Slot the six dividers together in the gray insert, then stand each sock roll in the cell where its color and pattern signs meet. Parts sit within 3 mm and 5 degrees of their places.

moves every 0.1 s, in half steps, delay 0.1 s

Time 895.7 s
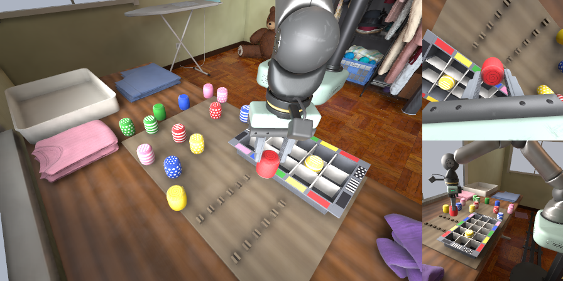C543 R535580315500600500400500504041e543485398

R618500479
R613506481e541500478
R599512484e535506478
R566524488
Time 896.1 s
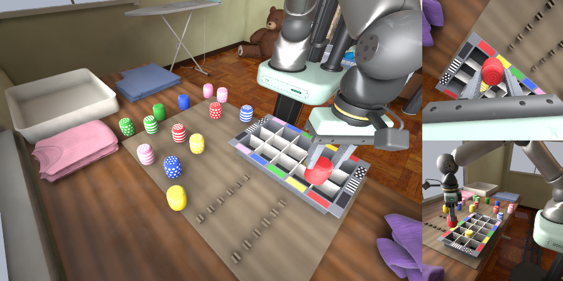C543 R560581310500600500400500504041e554483393

R536530493
R512520498
hold
hold
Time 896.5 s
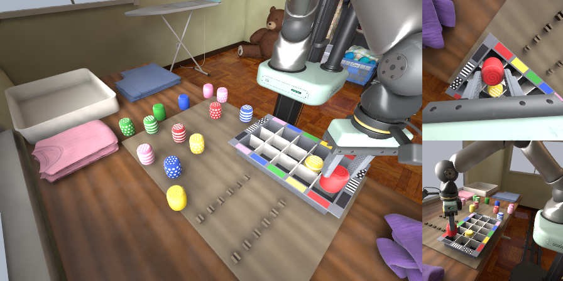C543 R567585309500600500400500504041e558486389

hold
hold
R500522500
R501544502
R500554500
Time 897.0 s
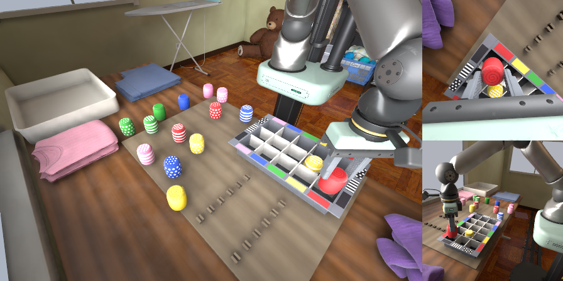C543 R567589309500600500400500504041e558486389

R500552500
R502542499
R500526500
R500512500
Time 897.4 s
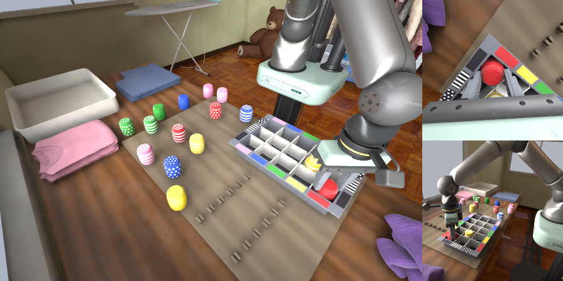C543 R567599309500600500400500504041e557491385

hold
hold
R500500500500500500514
hold
hold
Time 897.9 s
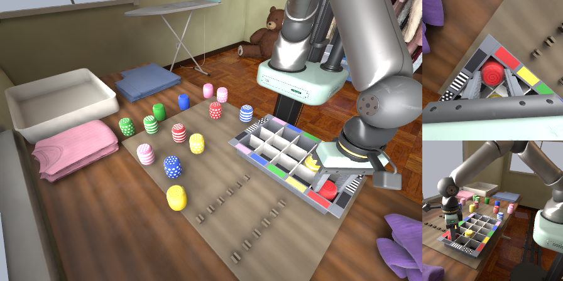C543 R567600309500600500400500504053e557492385

hold
R500488500
R500466500
R480450499
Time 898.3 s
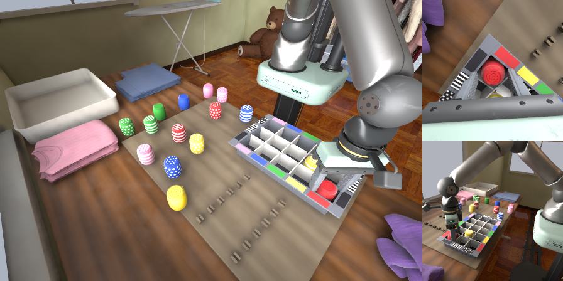C543 R567598309500600500400500504055e558490386

R448448498498500501500
R418460497496500500500
R398482496494500500500
R386496494494500500500
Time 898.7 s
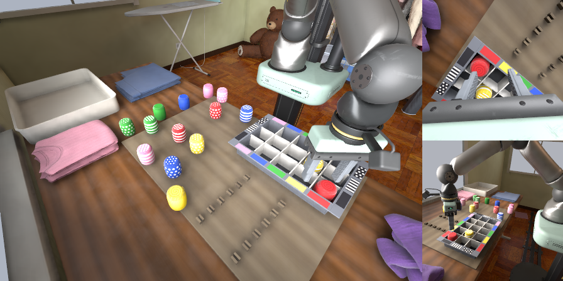C543 R557588309500600498400500504055e553487390

R385500495494500500500
R383500495494500500500
R383500495494500500500e446528514
R385500495492502501500e445532512
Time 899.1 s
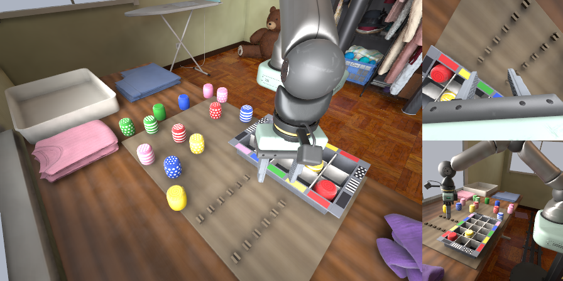C543 R528588308500600493400500504055e539493394

R385500495492500501500
R386500494494500500500
R385500495494500500500
R387502496494500502500
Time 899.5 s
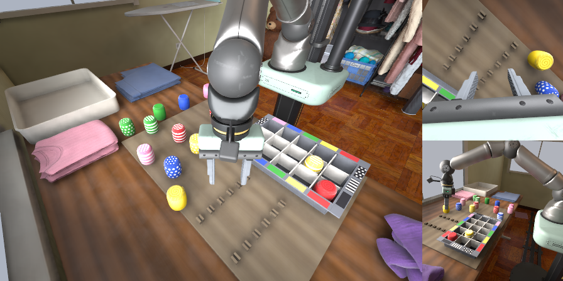C543 R505588307500599488400501504055e531499395

R393506496493500503500
R415514496
R445524497496500501500
R473524497
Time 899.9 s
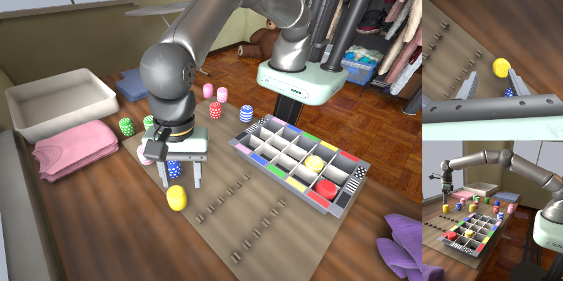C543 R482589306499599484400500504055e523512394

hold
hold
hold
hold
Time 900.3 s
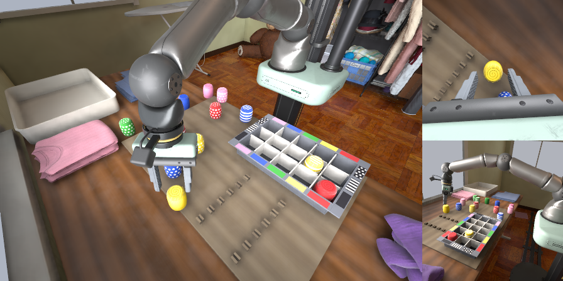C543 R479592306499599483400500504055e522516393

R500516500
R500534500
R500540500
R500534500
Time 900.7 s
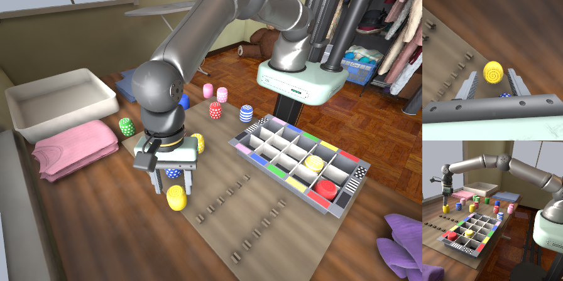C543 R479596306499599483400500504055e521517393

R500520500
R500506500499502498460
R500498500499502498460
R500500500500500500460
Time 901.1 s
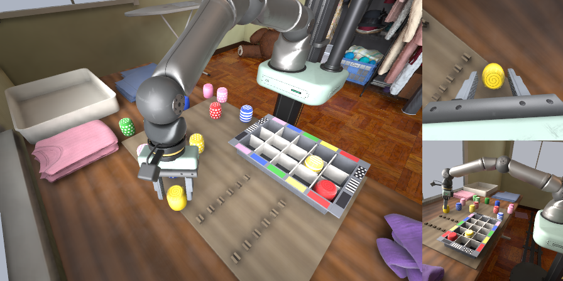C543 R479600306499598483400500505041e521519393

R500500500500498500490
R500496500500500500490
R500476500500500500490
R502450499
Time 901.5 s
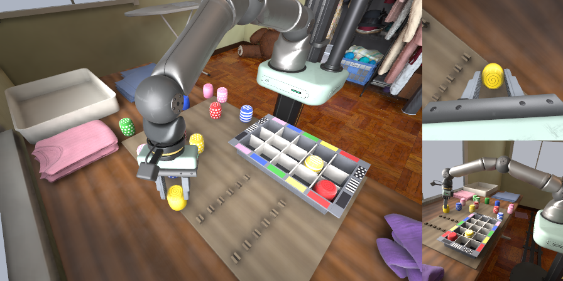C543 R479600306499598483400500504041e521519393

R507420502
R520406503
R559428508
R596466515
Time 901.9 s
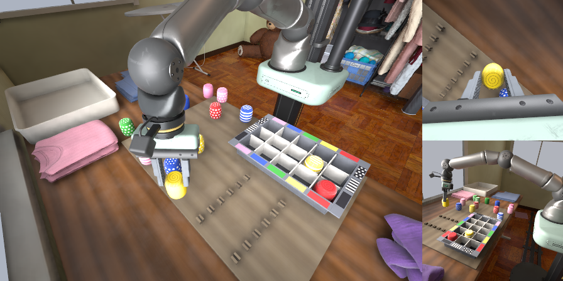C543 R481584306499598482400500504041e523510395

R612488517e533418530
R616496518e535432525
R616500518e541440519
R618500517e545446513
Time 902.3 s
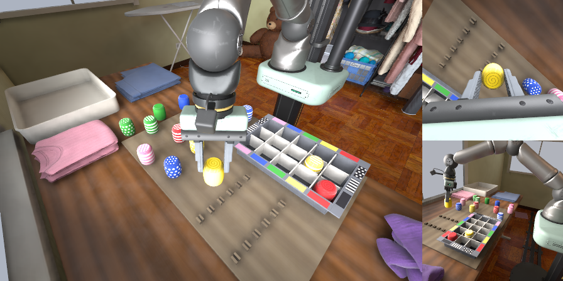C543 R504580309499598482400500504041e531492401

R616500518
R613500517
R616500518
R613500517
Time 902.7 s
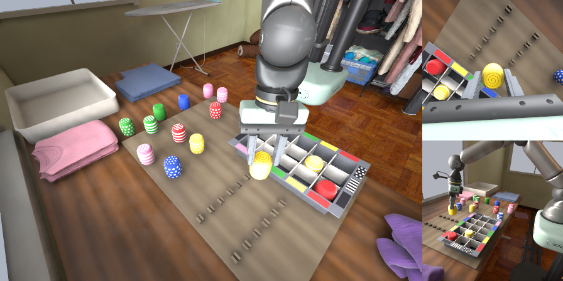C543 R530580313499598482400500504041e542481404

R604504516
R591512515
R561524509
R532530505
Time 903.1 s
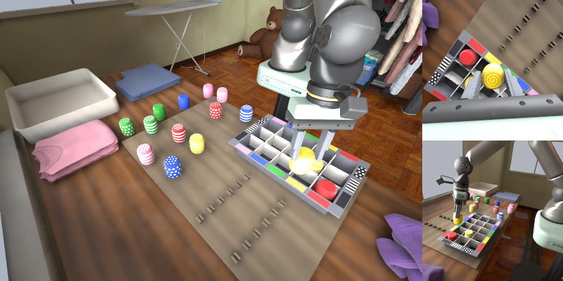C543 R554581317499598482400500504041e553475404

R511520502
hold
R500500500
hold
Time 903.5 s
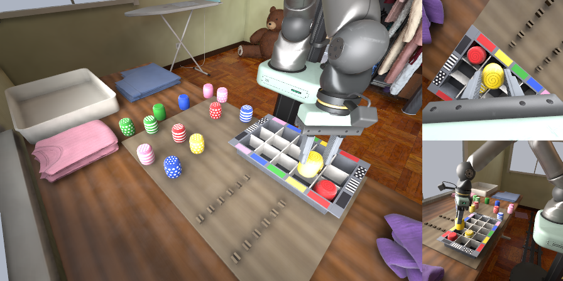C543 R558585318500598483400500504041e554475402

R500504500
R500522500
R500540500
R499550498
R500552500
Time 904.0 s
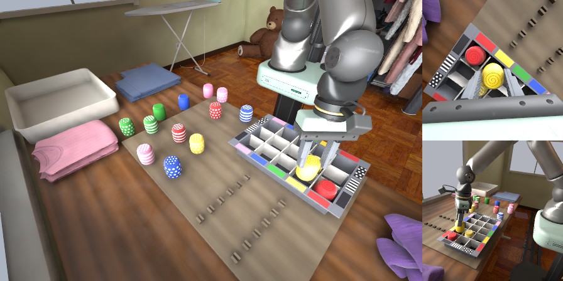C543 R558591317500598483400500504041e554479398

R500542500
R500528500
R500512500
hold
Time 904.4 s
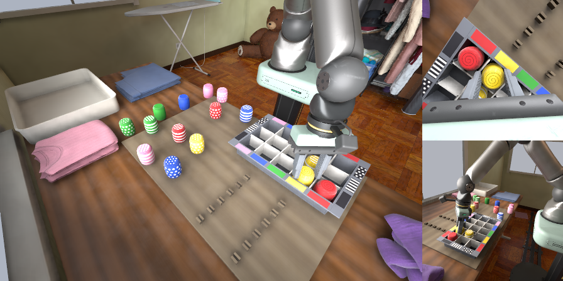C543 R558599317500598483400500504041e553481395

hold
R500500500500500500514
hold
hold
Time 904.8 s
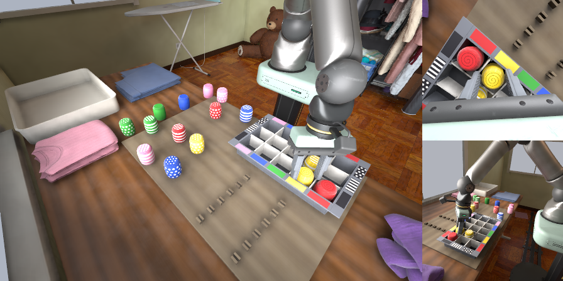C543 R558599317500598483400500504055e553482395

hold
R498496501
R498476501
R494454502
R468446517503500501500
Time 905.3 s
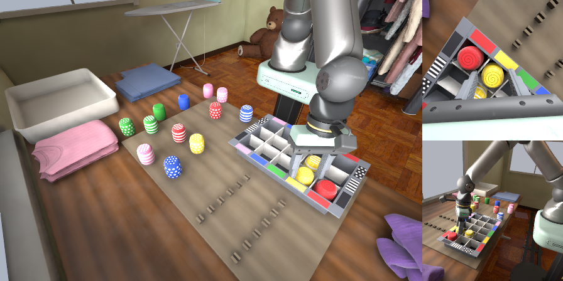C543 R558596318499598483400500504055e553479398

R436452533504500500500e468478544
R413472546506500500500
R400494553508500499500
R397502554508500499500
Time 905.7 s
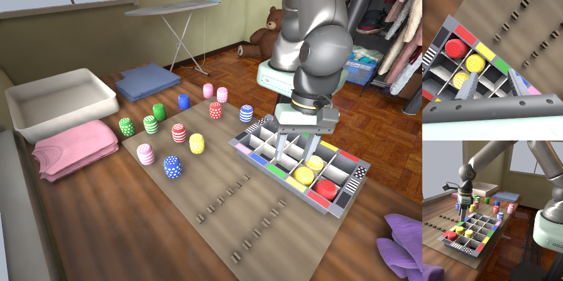C543 R545587324499599485400500504055e548476405

R395502555508500499500
R395500555508500499500
R395500555508500499500
R395502555509500501500
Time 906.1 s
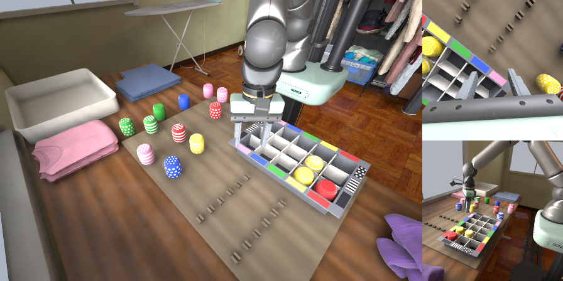C543 R519588338500600492400500504055e535477415

R397502554507500502500
R400504553506500500500
R408508550506500500500e459522522
R434520534506502500500e466524511
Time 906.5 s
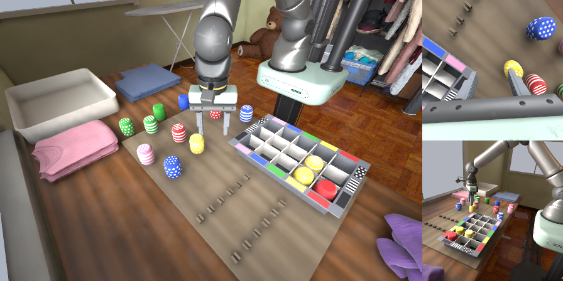C543 R499588349500600497400500504055e529479419

R464526518e478520500
R486518508e490510497
R496506501501500502500e497502499
hold
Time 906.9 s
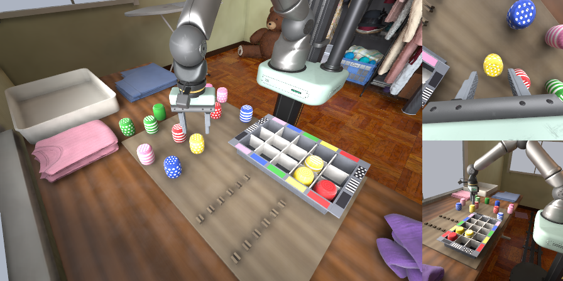C543 R489592354501600500400501505055e523483421

hold
R500516500
R500532500
R500538500
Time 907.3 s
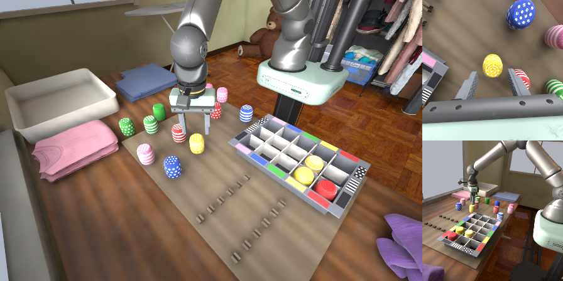C543 R489594354500600500400500505055e523484420

R500532500
R500520500
R500506500500498500460
R501500502500498500460
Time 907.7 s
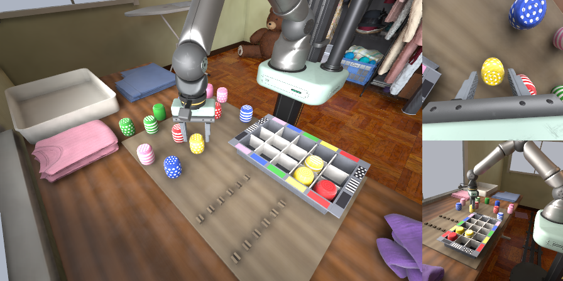C543 R489601354500600500400500504055e521487418

R501500502500500500460
R500500500500500500490
R500496500500500500490
R500478500500500500490
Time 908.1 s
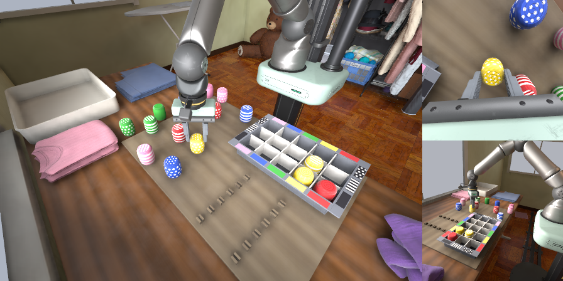C543 R489601354500600500400500504041e521487418

R502452499
R506422498
R518406497
R554428490
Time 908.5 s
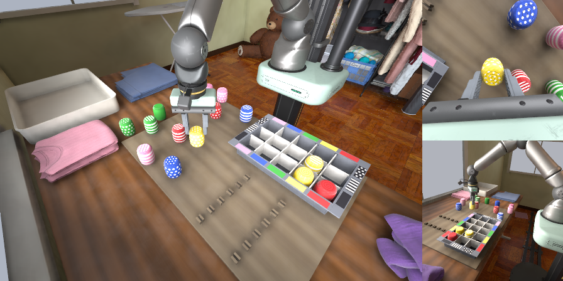C543 R489590354500600500400500504041e524482421

R592464482
R610488480
R613496481
R614500480
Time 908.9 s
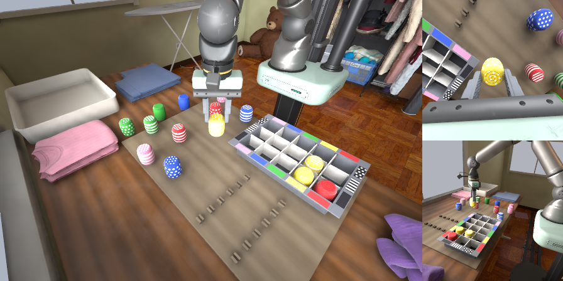C543 R507580350500600500400500504041e535473422

R614500480
R614500480
R614500478e537490486
R614500478
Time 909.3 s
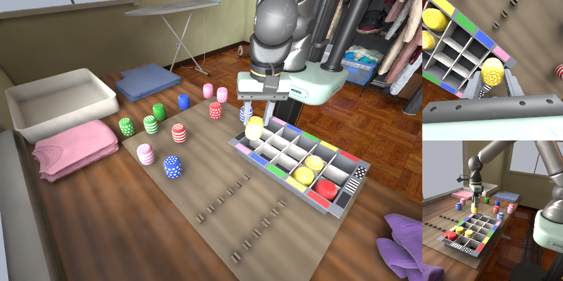C543 R532580346500600500400500504041e546468418

R613500481
R614498480
R611500481
R600506481
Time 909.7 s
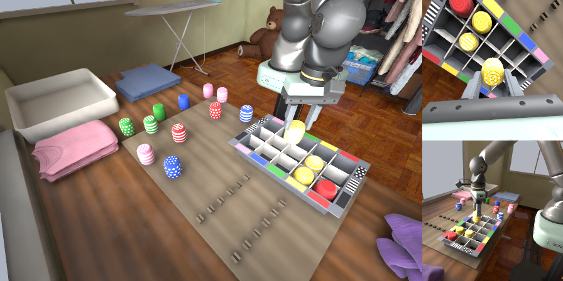C543 R558580342500600500400500504041e555467414

R588514484
R560524488
R530528495
R510518498
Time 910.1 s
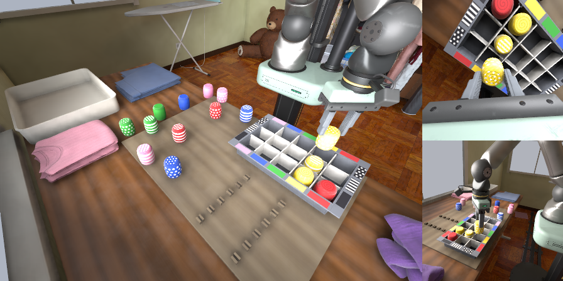C543 R578584338500600500400500504041e562469407

hold
R500500500
hold
R500504500
R500522500
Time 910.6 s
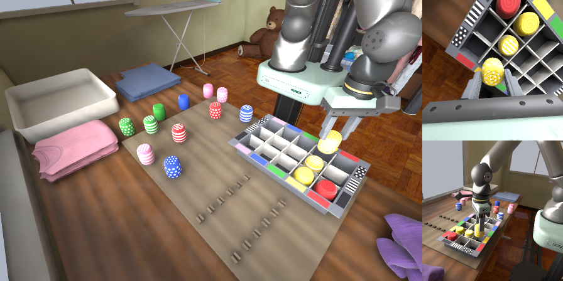C543 R578585338500600500400500504041e562469406

R499542498
R497552499
R500552500
R500542500
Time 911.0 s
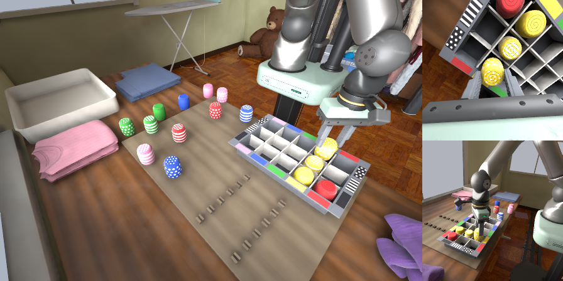C543 R578593338500600500400500504041e561473402

R500526500
R501512502
hold
hold
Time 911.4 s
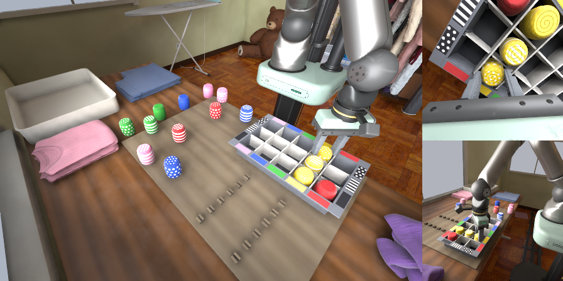C543 R578600338500600500400500504041e561476398

R500502500500500500514
hold
hold
hold
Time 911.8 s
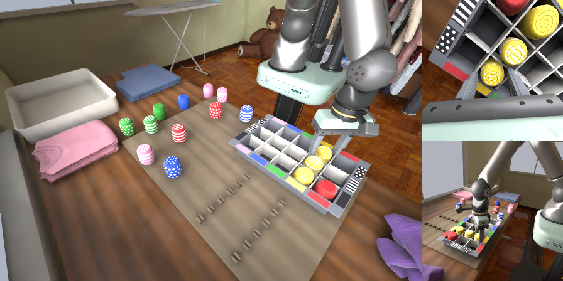C543 R578600338500600500400500504055e561476398

R502490499
R502468499
R488450513
R469446535
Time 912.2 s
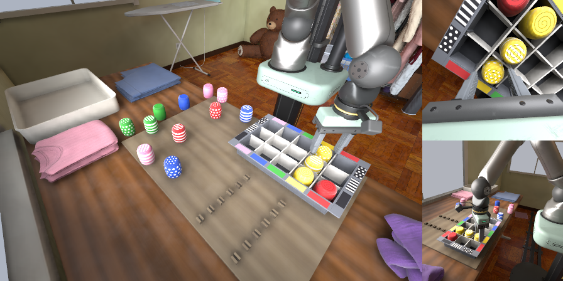C543 R578596338500600500400500504055e561474400

R451458557
R439480575e481466567
R433496583e479472564
R430502586e485474561
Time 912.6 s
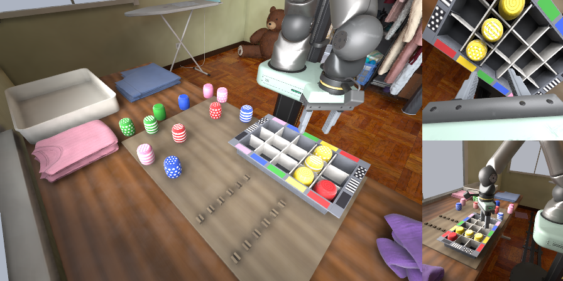C543 R568588350500600500400500504055e559466414

R430500586e489476560
R428500585
R429500585
R431500584
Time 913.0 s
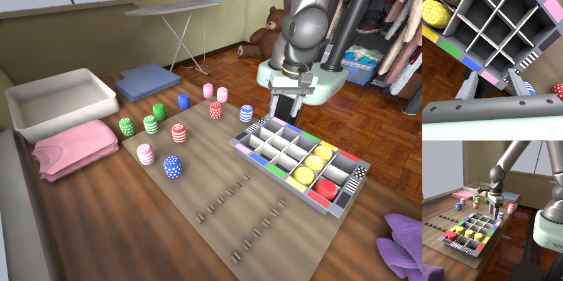C543 R552588369500600500400500504055e556460428

R431502582
R434506579
R447514563
R468524540
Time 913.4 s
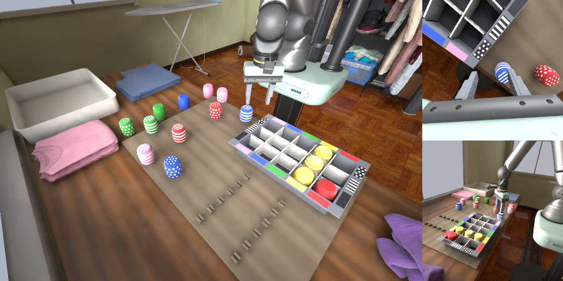C543 R537589387500600500400500504055e555457439

R486522518
R496510506
hold
hold
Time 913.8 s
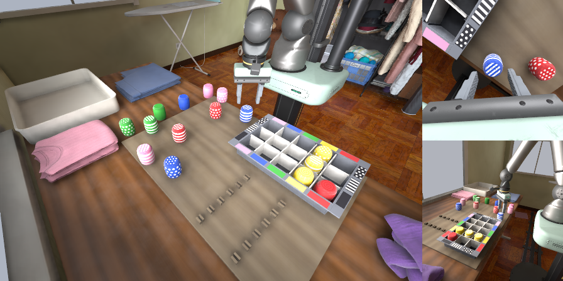C543 R533592393500600500400500504055e552458439

R499516498
R499534498
R500538500
R500532500
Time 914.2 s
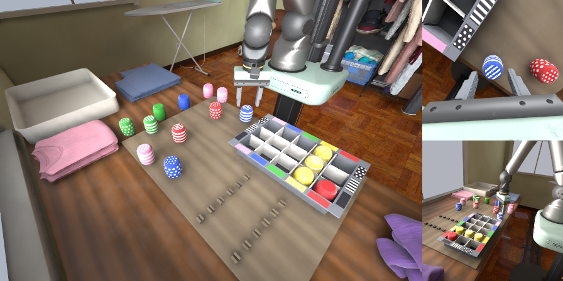C543 R533596393500600500400500504055e549460437

R500518500
R500506500
hold
hold
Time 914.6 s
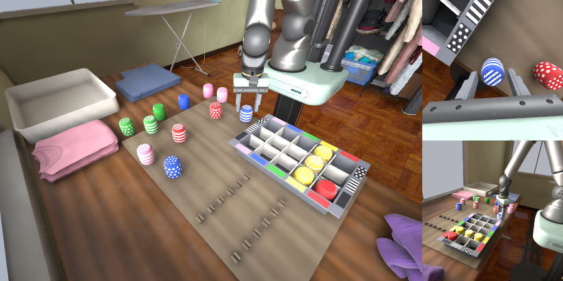C543 R533601393500600500400500504055e546462433

R499500498500502500460
R500500500500502500460
R500500500500500500460
R500500500500498500490
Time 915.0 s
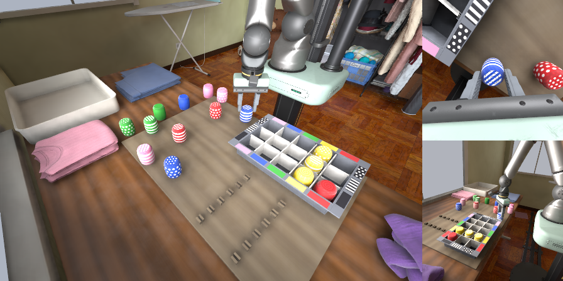C543 R533601393500600500400500505041e546462433

R500496500500500500490
R500478500500500500490
R500456500
R501430497
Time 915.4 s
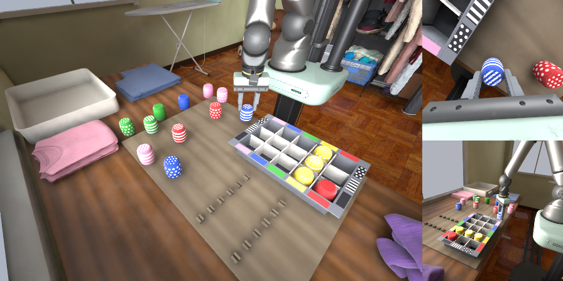C543 R533599393500600500400500504041e548461435

R504412488
R518428457
R528458423
R536482403
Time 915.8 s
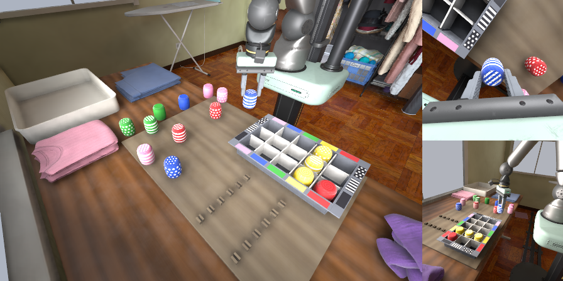C543 R534582389500600500400500504041e559455442

R539494400
R538500398
R539502400e473530440
R535508412
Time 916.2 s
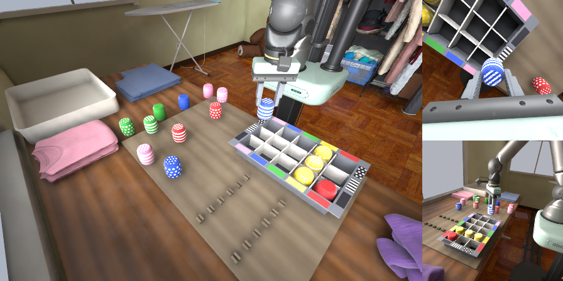C543 R544580364500600501400500504041e553461428

R529516425
R519524448
R510528475
R503518490
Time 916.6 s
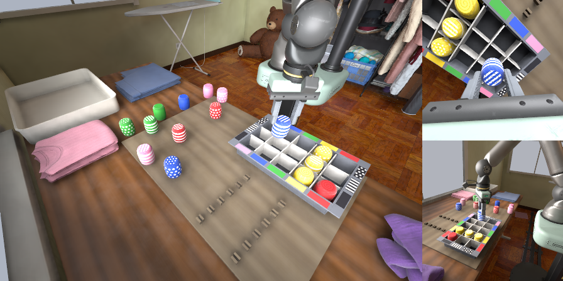C543 R549583350500600501400500504041e551466419

hold
hold
hold
R500522500
